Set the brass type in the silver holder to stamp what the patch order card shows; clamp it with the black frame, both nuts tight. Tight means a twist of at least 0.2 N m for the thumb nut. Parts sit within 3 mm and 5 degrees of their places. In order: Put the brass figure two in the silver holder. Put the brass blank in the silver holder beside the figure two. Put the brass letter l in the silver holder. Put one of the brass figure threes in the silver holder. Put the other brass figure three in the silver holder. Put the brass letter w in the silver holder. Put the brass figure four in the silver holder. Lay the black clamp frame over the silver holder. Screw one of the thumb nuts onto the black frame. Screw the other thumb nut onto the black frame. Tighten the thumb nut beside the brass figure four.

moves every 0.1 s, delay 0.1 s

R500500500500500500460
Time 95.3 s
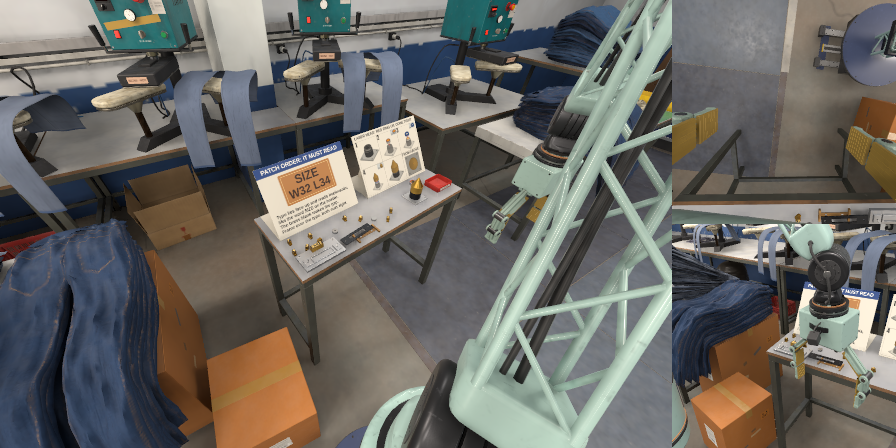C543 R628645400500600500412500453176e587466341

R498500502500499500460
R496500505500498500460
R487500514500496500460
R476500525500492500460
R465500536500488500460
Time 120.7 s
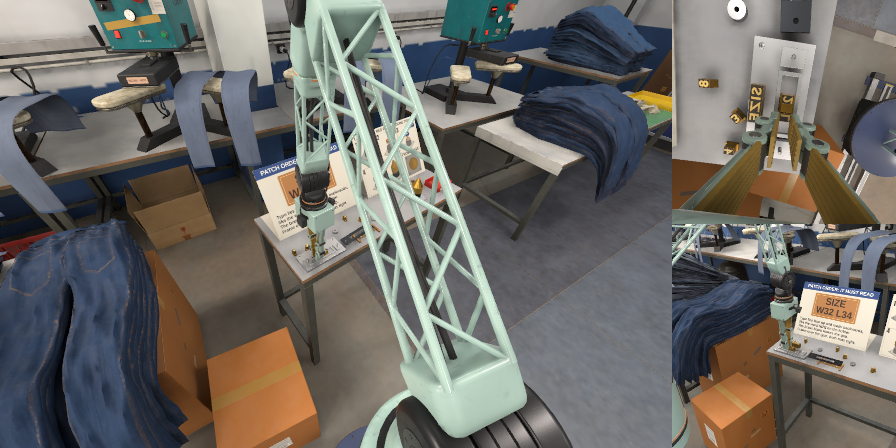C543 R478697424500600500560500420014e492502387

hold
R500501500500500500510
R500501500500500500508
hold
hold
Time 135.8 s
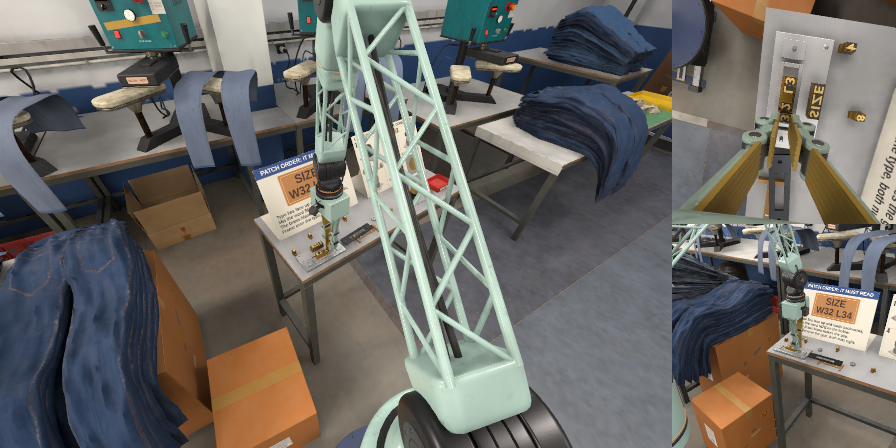C543 R490694434500600500440500580014e502501389

R500504500
R500506500
R500506500
R500504500
R500502500
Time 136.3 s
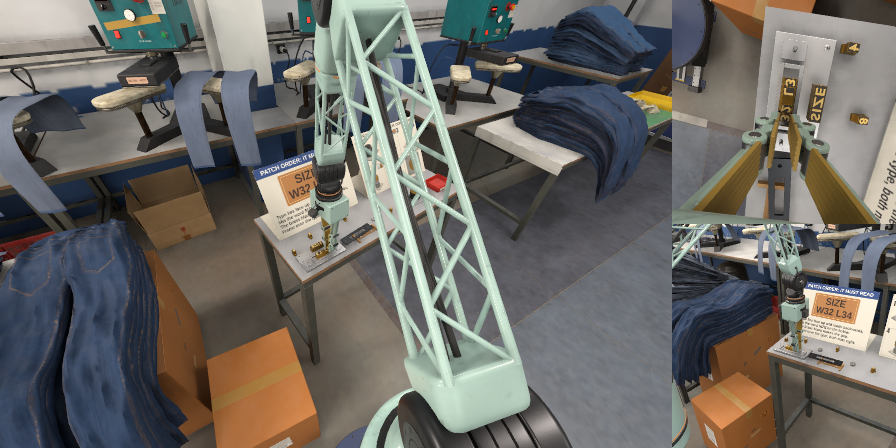C543 R490696433500600500440501580014e501503390

hold
hold
R500501500500500500510
R500501500500500500508
hold
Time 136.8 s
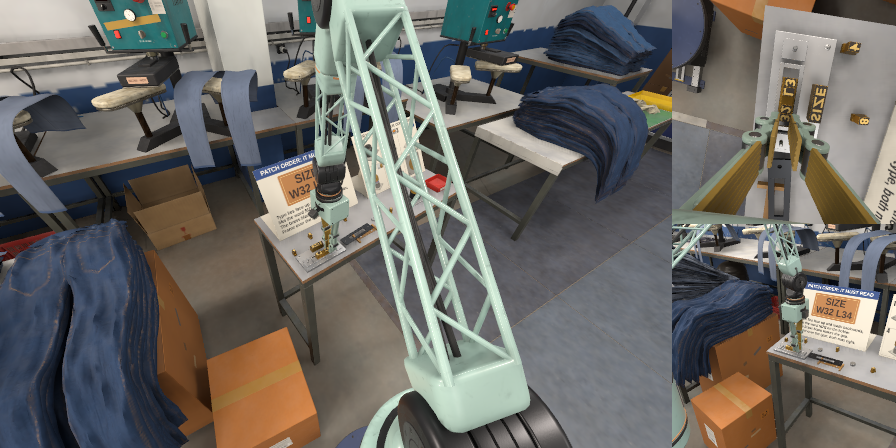C543 R490697433500600500440500580014e502503390

hold
R499498500
R499493500
R500488500500501500504
R503487502
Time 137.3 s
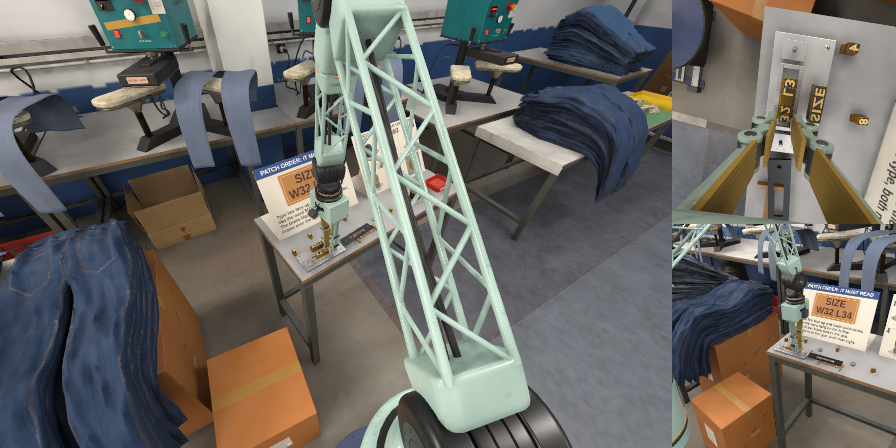C543 R490696433500600500440500580023e502502390

R507490506500502500500
R518495515500504500500
R529498525500508500500
R540500535500511501500
R545500540500512500500
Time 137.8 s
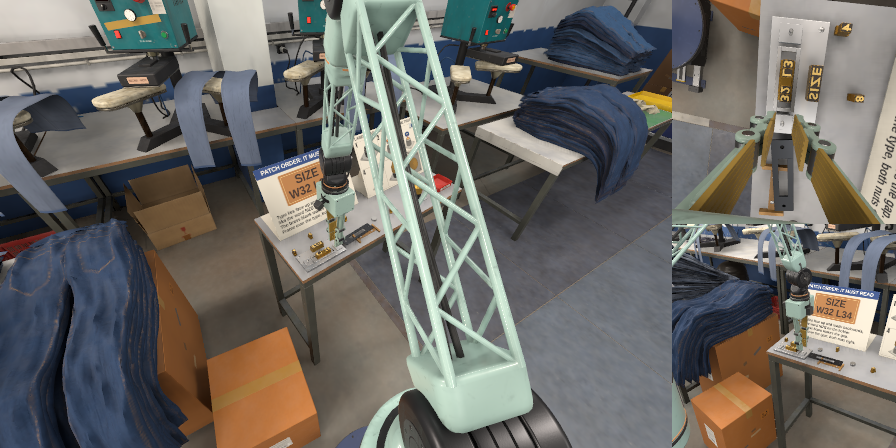C543 R497691439500600500446500584027e508500390

R548500542500513500500
R549500543501513499500
R550501543501513499500
R549500543501513499500
R549501543502513499500
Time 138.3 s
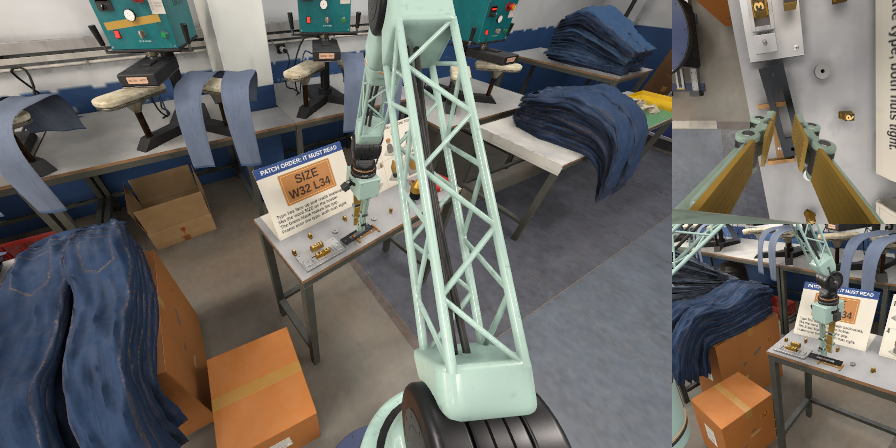C543 R522691461499600498467501594027e527508398

R549501543502513499500
R549500543502513498500
R548500543502513498500
R546500540502512498500
R543501537502511499500
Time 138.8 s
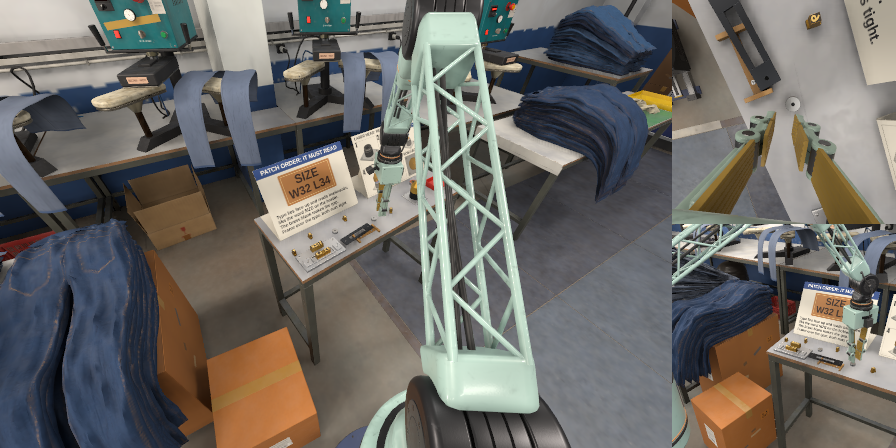C543 R550691485499600498492502600027e547522407

R532501528502509499500
R521501519503506499500
R509504509503503498500
R503505504
hold
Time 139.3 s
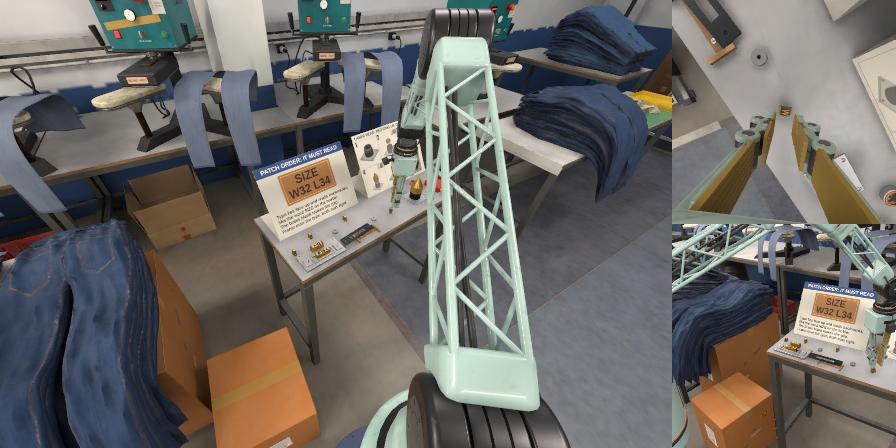C543 R562692496499600499504501600027e553528410

R499501499
hold
hold
R499507500
R499514500
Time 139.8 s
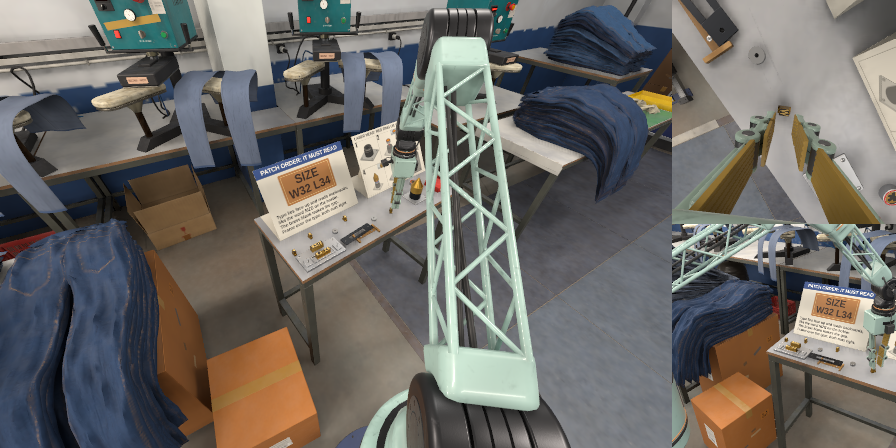C543 R562693496500600500504500600027e552529410

R499517500
R500514499
R500509499
R500506500
hold
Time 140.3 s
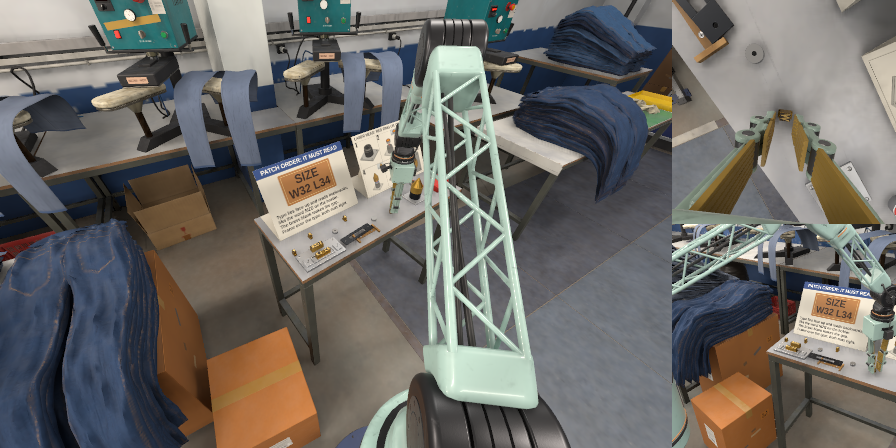C543 R562700496500600500504500600027e552533412

hold
R500500500500500500473
hold
hold
hold
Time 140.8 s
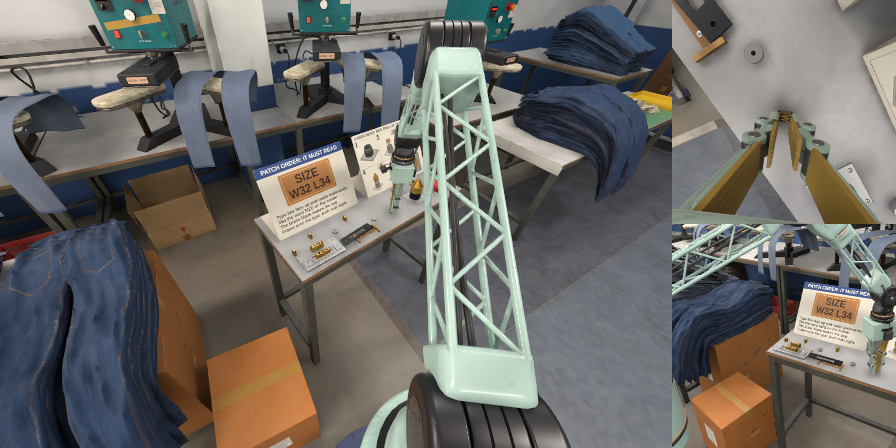C543 R562700496500600500504500600015e552533412

hold
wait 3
R500494500
R500487500
R499476500
R498471498499499500500
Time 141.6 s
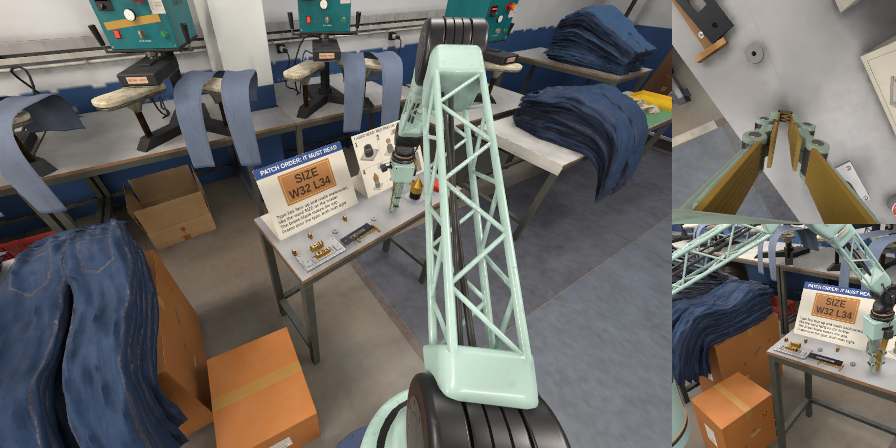C543 R562698496500600501504499600014e552531411

R491477492499497500500
R483489485499495500500
R471498475499492500500
R462499467499490500500
R456498461499488500500
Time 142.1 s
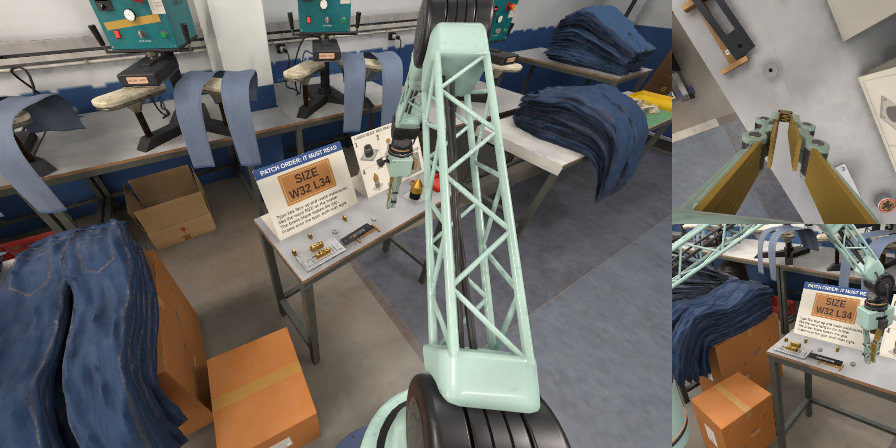C543 R555689490500600501497499600014e548521406

R454499459499487500500
R453500458498486501500
R453500458498486501500
R453500459497487501500
R453500459497487501500
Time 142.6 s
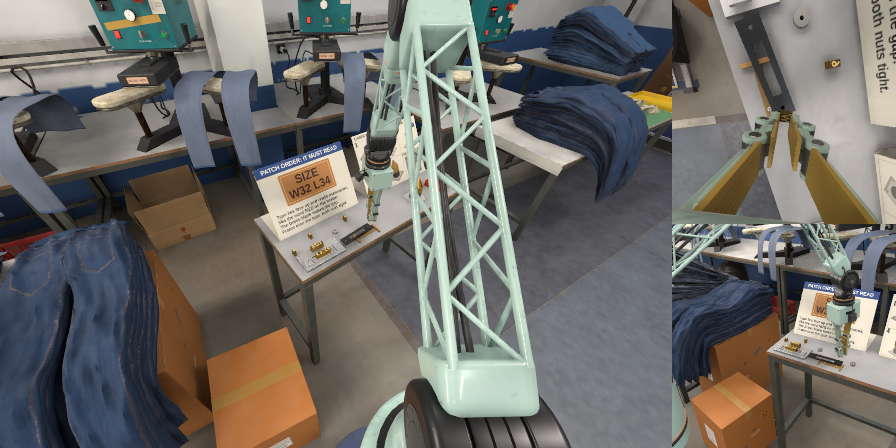C543 R529689467501600502471498596014e529506397

R453500459498487501500
R453500458498487501500
R454500459498486501500
R456500461498487501500
R463500467498489501500
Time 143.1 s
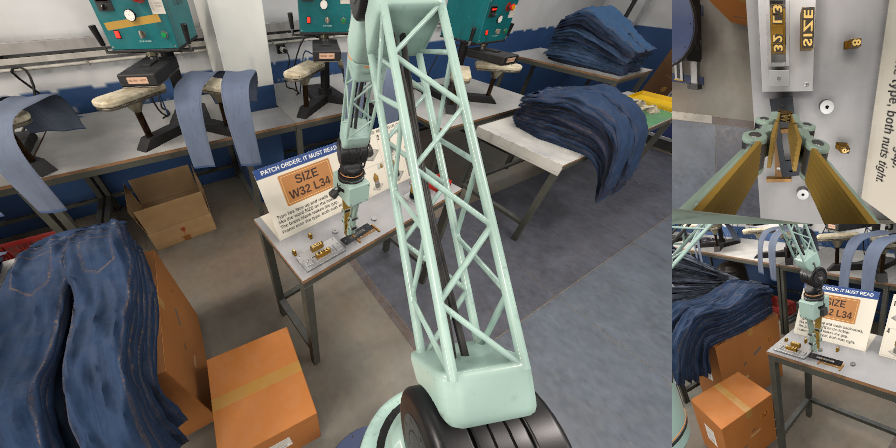C543 R506689447501600502451499587014e515500391

R471501475498492501500
R483506486
R493511494498498501500
R499514500
R500513501
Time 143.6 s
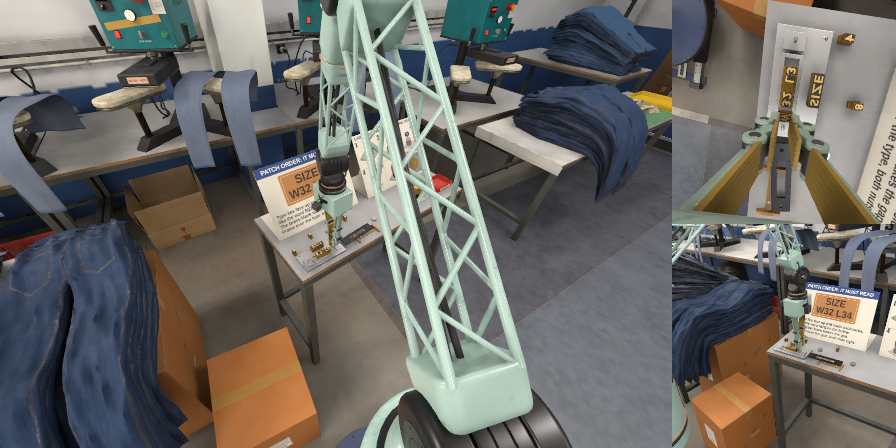C543 R493691436501600500440500580014e504499388

R500507500
R500502500
hold
hold
R499500499
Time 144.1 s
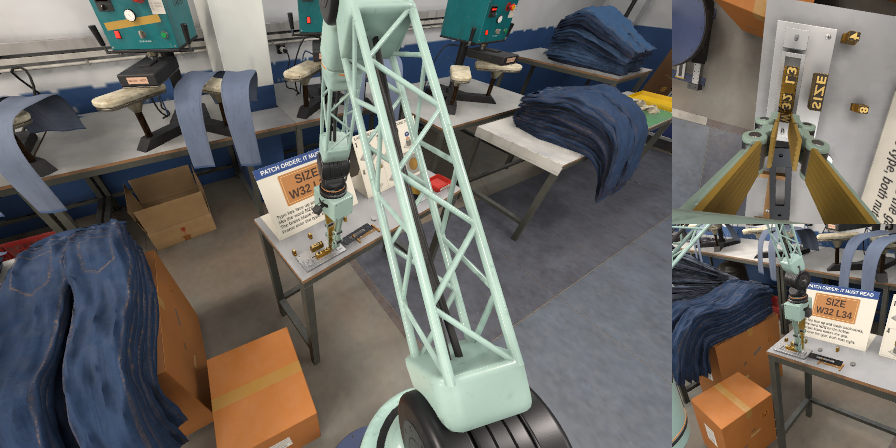C543 R493695436500600500440500580014e504502390

R498500499
R498502499
R499503499
R500505499
R500506500
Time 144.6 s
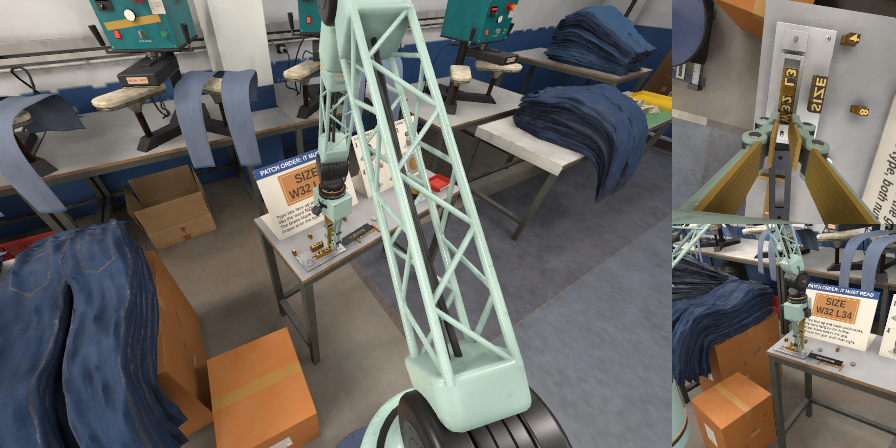C543 R493695435500600500440500580014e504502390

R500506500
R500504500
hold
hold
R500501500500500500510
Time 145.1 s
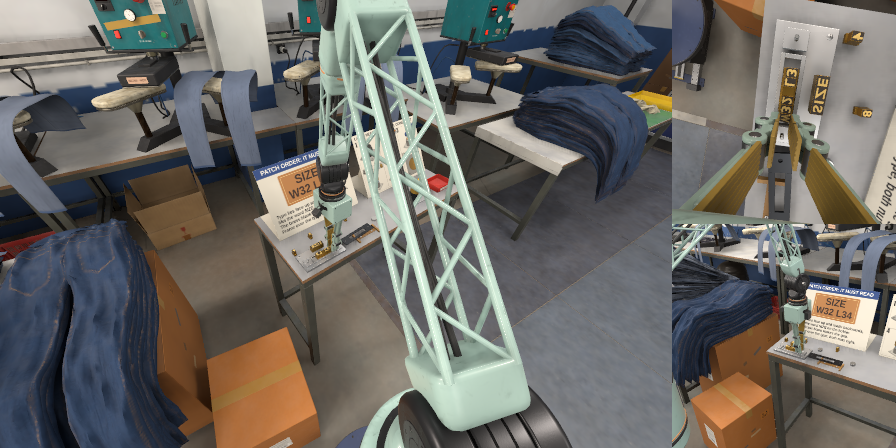C543 R493697435500600500440500580014e504504392

R500501500500500500508
hold
hold
hold
hold
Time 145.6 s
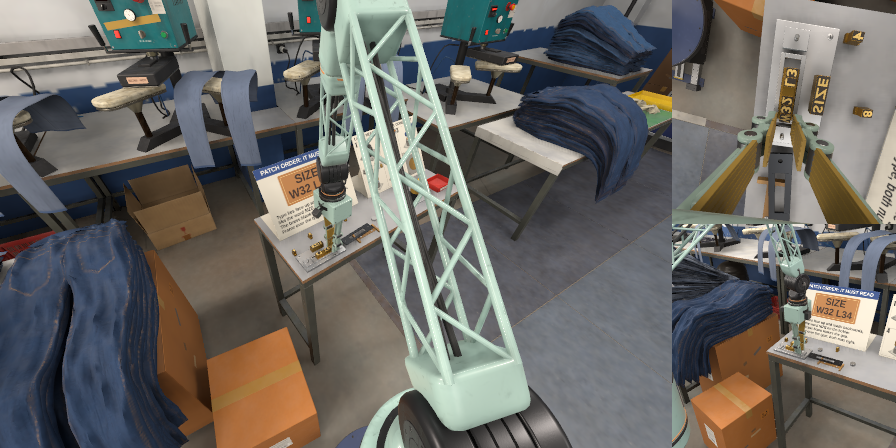C543 R493698435500600500440500580023e504504392

R500497500
R500491500
R499486500500500500504
R497485500
R489489499
R477495498500501500500
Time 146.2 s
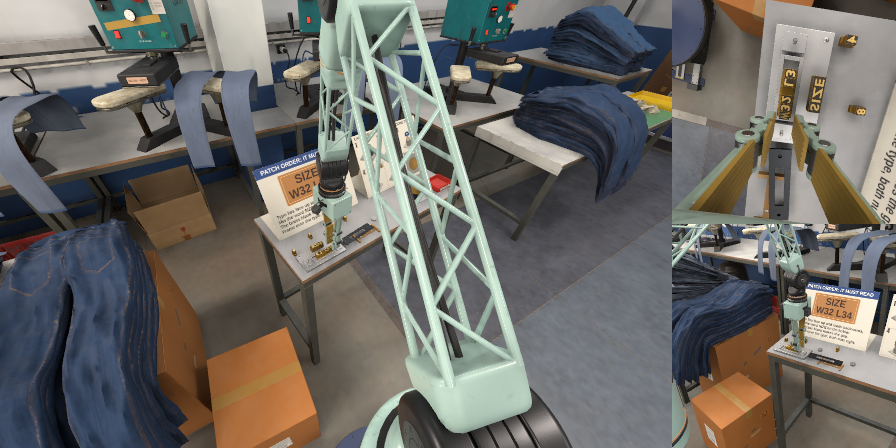C543 R492693435500600500440500580027e504500389

R462500498
R449501498500501500500
R443500497500501500500
R444500497
R454500498500501501500
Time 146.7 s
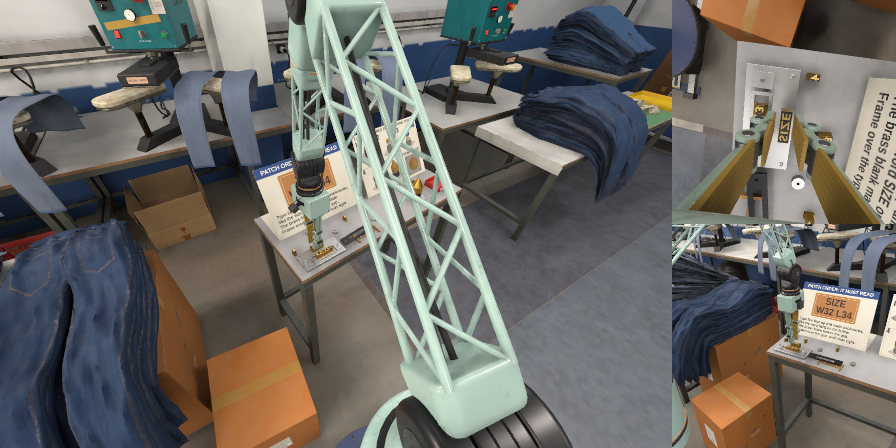C543 R472692434501600500442501581027e490501385

R469500498
R483501499
R493504499
R499505500
hold
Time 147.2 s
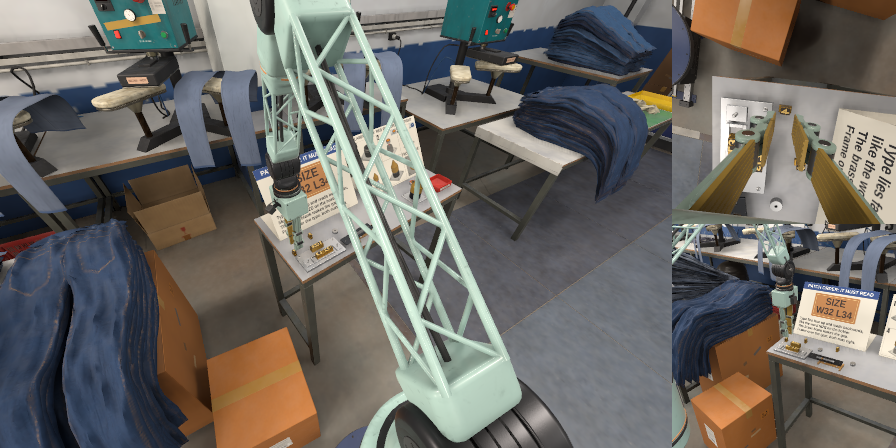C543 R457692433501600500442501582027e480504383

hold
R500500500
hold
R500504500
R500510500
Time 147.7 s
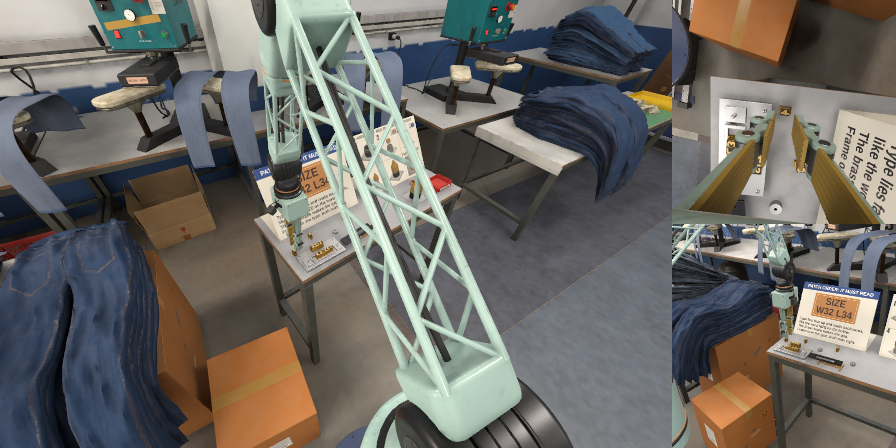C543 R457693433500600500442500582027e480504383

R499514500
R499513500
R499509499
R500507499
R500504500
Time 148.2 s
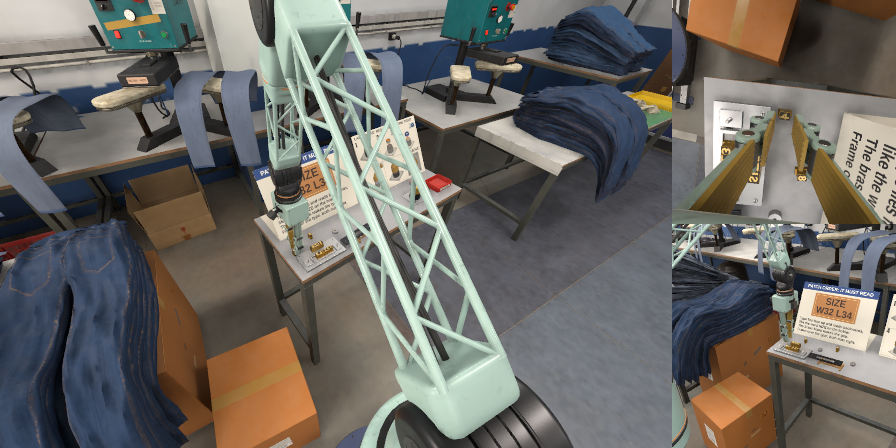C543 R457699433500600500442500582027e478509386

hold
R500500500
R500500500500500500473
hold
hold
hold
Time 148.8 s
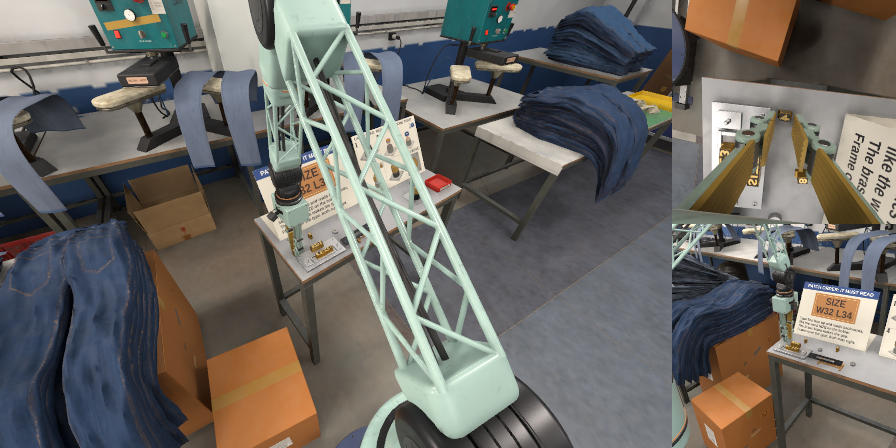C543 R457700433500600500442500582023e478509387

hold
hold
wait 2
R500494500
R500486500
R500475500500499500500
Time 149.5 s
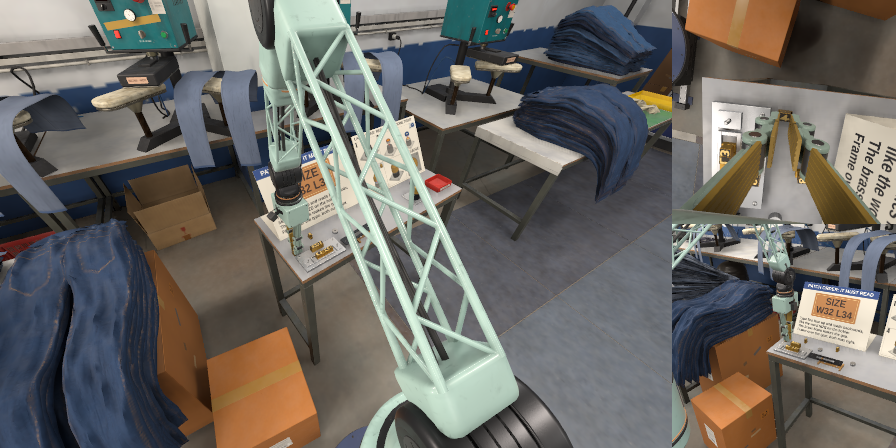C543 R457699433500600500442500582014e479508386

R501471499500497500500
R502478498499489500500
R504490497499479500500
R505498496499469499500
R507500494500462500500
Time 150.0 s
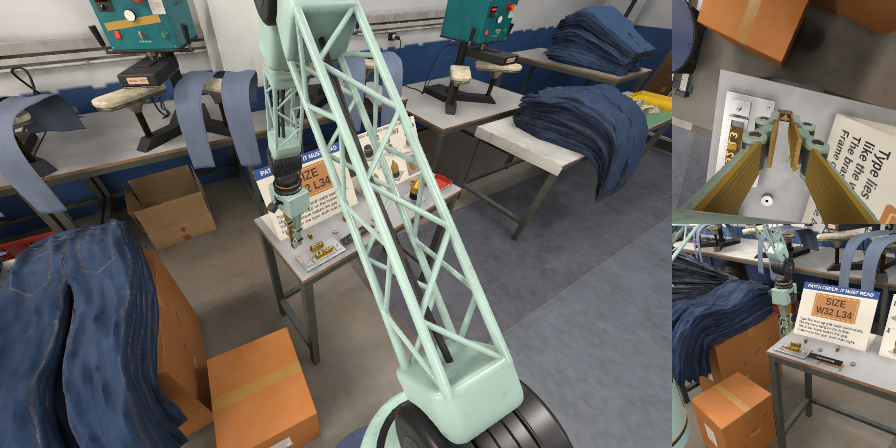C543 R457688433500600500430500571014e482500381

R507500494500460500500
R508500495500460500500
R507500494499460499500
R507500494499460499500
R507500494500459499500
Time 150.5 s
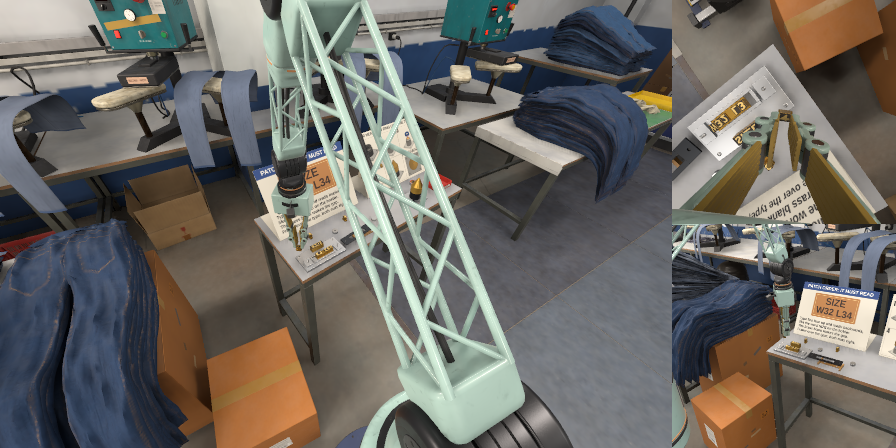C543 R461688429500600500400500500014e483499380

R507499494500459500500
R507500494500460500500
R507500495499460500500
R507500495499459500500
R507499494499459500500
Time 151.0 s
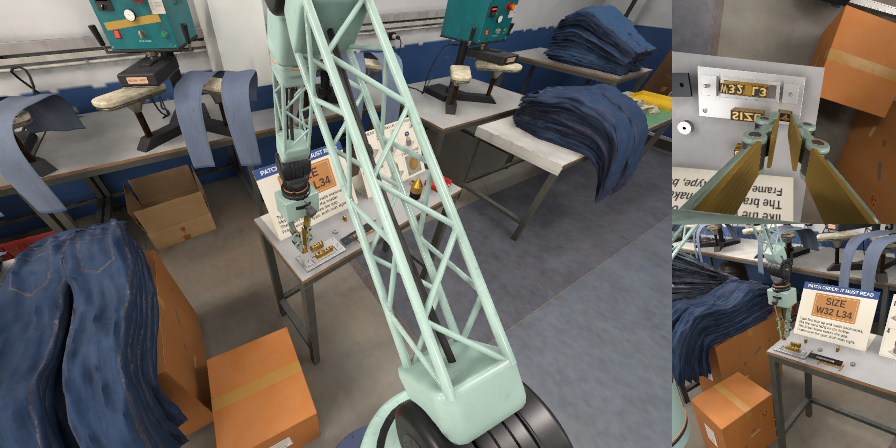C543 R465688427500600500422500437014e485497380

R507500494500460500500
R508500494500460500500
R508500494500459500500
R508500494500459500500
R507500494500459499500
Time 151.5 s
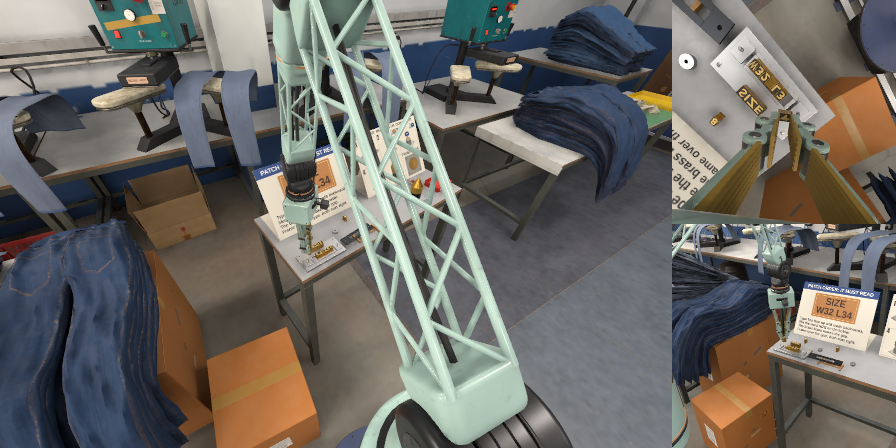C543 R469688423500600500486500401014e487496379

R507500495500460499500
R506500495499463499500
R506501495499469500500
R503506497500480500500
R501511498500491500500
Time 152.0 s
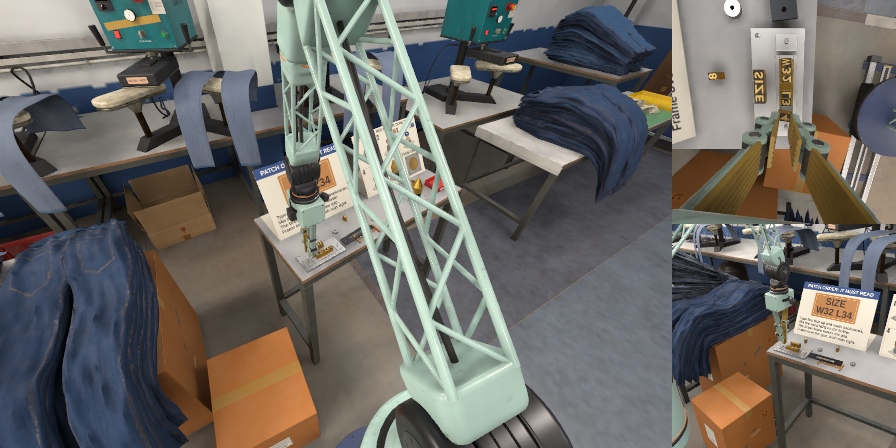C543 R472689421500600500555500417014e489495380

R500514500500497500500
R500512500
R500506500
hold
hold
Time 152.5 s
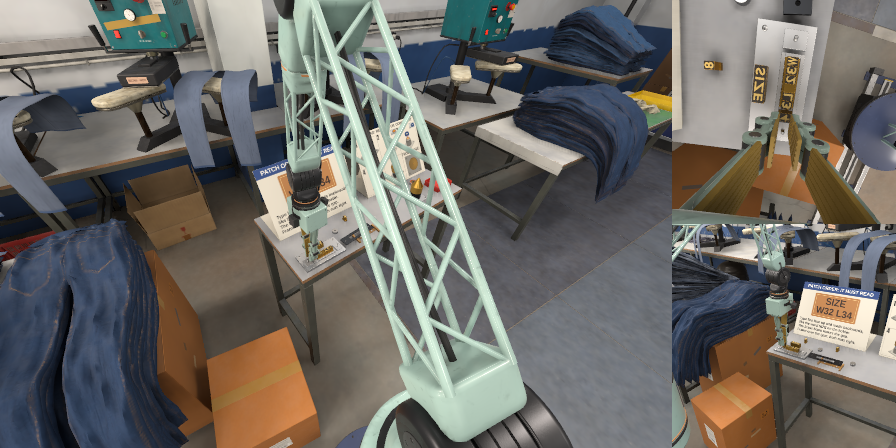C543 R473694420500600500559499420014e488499382

hold
R501501501
R502501501
R502502501500499500500
R501502501
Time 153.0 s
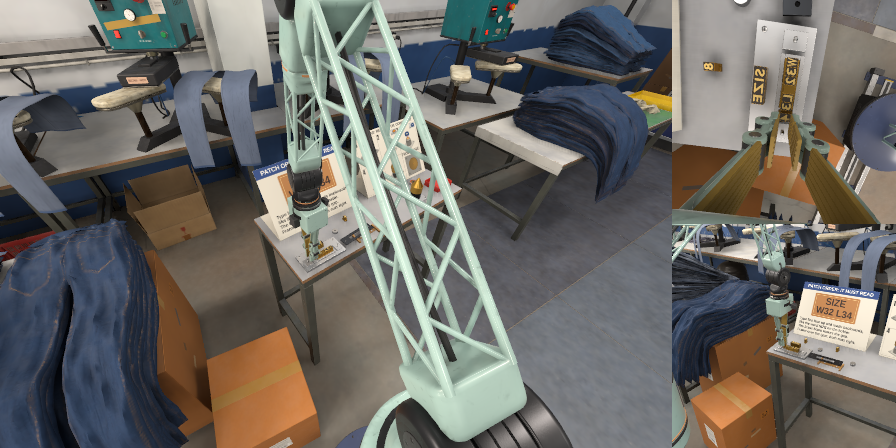C543 R473694420500600500559500420014e488499383

R500505501
R500506500
R500506500
R500504500
hold
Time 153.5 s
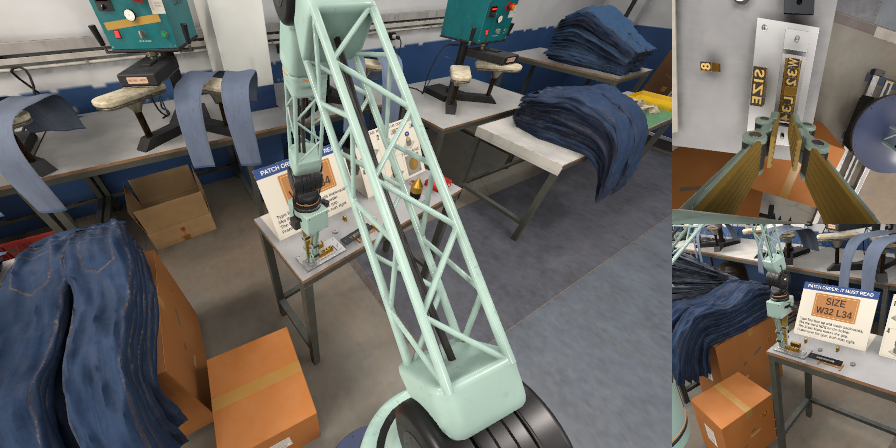C543 R473697421500600500560500420014e488501384

hold
R500501500500500500510
R500501500500500500508
hold
hold
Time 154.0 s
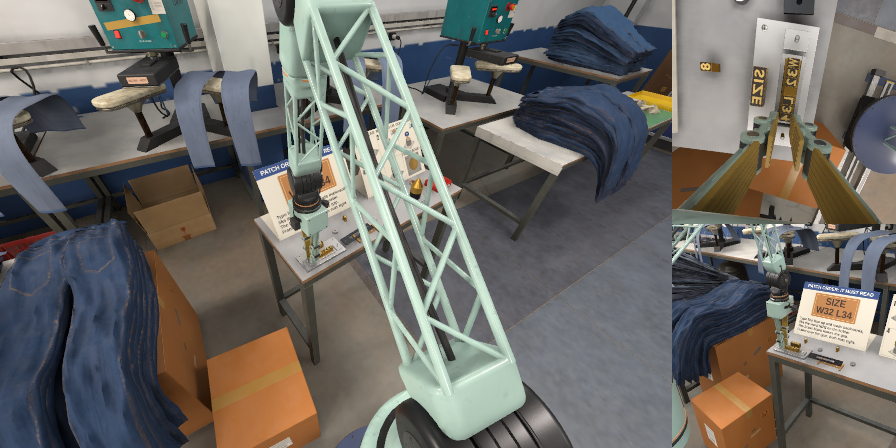C543 R473697421500600500560500420024e487501384

R500496500500500500527
R500489500
R502485501
R505488503
R515493512500499500500
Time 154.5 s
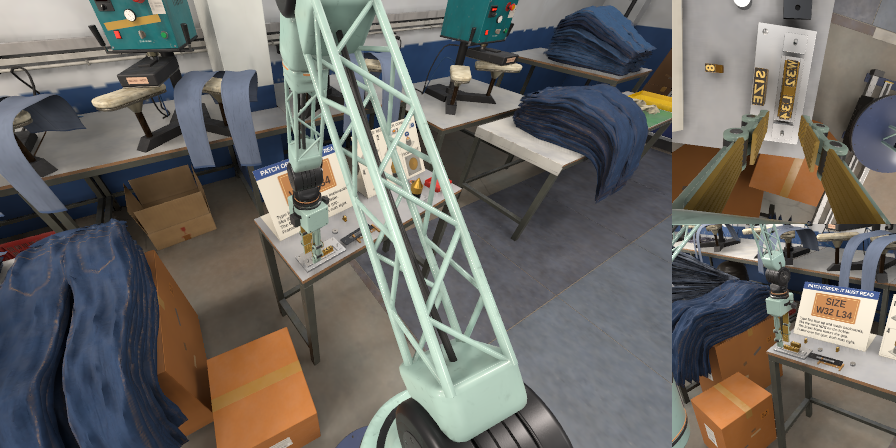C543 R474693421500600500560500420052e488498382

R528497523500497500500
R541499533499496500500
R549501539499496500500
R552501541500496500500
R553500541501496500500
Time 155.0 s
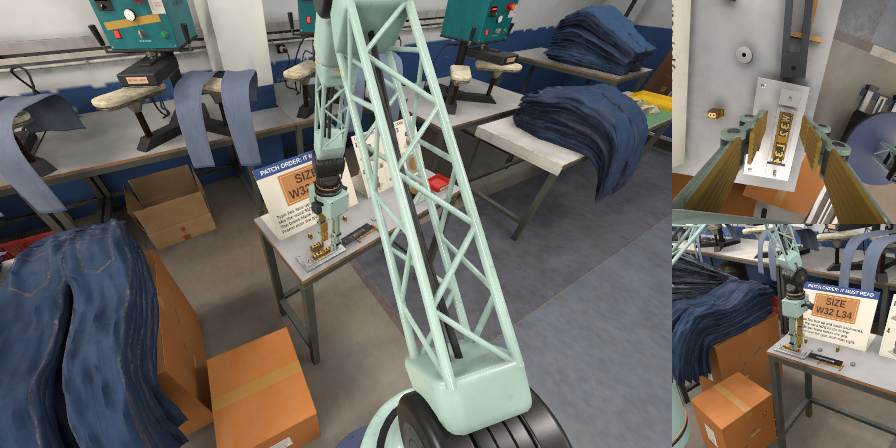C543 R495692438499600499565499424052e507500390

R545500535502496499500
R533500526502497499500
R519502515
R509506507
R501506502
